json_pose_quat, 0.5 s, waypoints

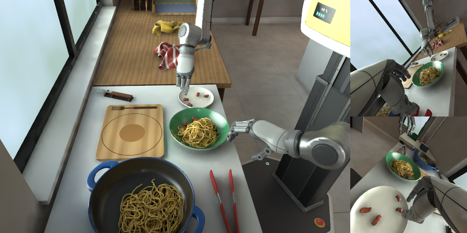R 393 -357 65, 0 0 -100, 57 82 0, 12, tips 15 31 135, 16 71 136, 7 47 80, -11 43 71. L 416 82 157, 18 -39 -91, -38 82 -43, 69, tips 12 -8 134, 25 -94 135, 6 -94 135, -12 -94 131. Base. Camera 816 467 705, -31 -69 -65, -92 40 2
{"right": {"position": [0.393, -0.357, 0.065], "rotation": [0.001, -0.300, -0.954, -0.002], "gripper": 0.012, "thumb": [0.015, 0.031, 0.135], "index": [0.016, 0.071, 0.136], "middle": [0.007, 0.047, 0.080], "ring": [-0.011, 0.043, 0.071]}, "left": {"position": [0.416, 0.082, 0.157], "rotation": [0.048, -0.210, 0.953, -0.213], "gripper": 0.069, "thumb": [0.012, -0.008, 0.134], "index": [0.025, -0.094, 0.135], "middle": [0.006, -0.094, 0.135], "ring": [-0.012, -0.094, 0.131]}, "base": [0.000, 0.000, 0.000]}

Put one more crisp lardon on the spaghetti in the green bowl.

{"right": {"position": [0.391, -0.356, 0.018], "rotation": [0.000, -0.300, -0.954, 0.003], "gripper": 0.015, "thumb": [0.015, 0.029, 0.135], "index": [0.016, 0.073, 0.136], "middle": [0.007, 0.047, 0.081]}, "left": {"thumb": [0.012, -0.009, 0.134], "middle": [0.007, -0.094, 0.135], "ring": [-0.011, -0.094, 0.131]}}
